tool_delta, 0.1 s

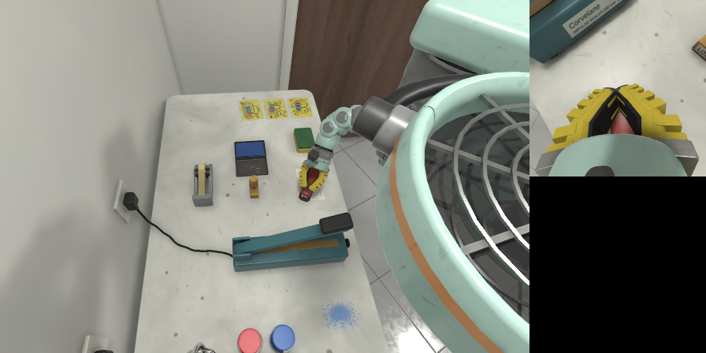R 158 739 466, -31 72 -62, -90 -1 44, 0. Camera 797, 2 83 56, 100 -3 0

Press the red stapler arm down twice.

R504499490500499501540
